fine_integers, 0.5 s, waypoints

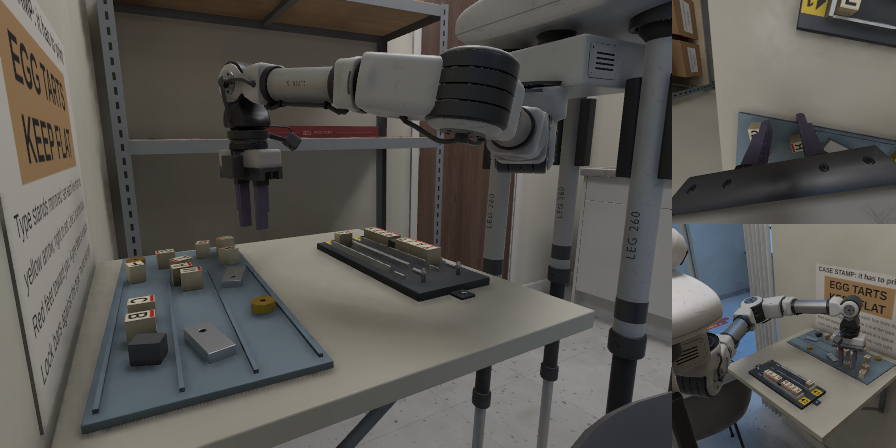R 727 -149 67, -1 -1 -100, -37 93 0, 35. Base. Camera 913 515 194, -45 -87 -20, -88 47 -2
72671,-14901,6748,5847,-30769,68,3500,0,0,0

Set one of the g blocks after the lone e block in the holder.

80922,-17595,5831,-4446,-31137,126,3499,-2,-20,1
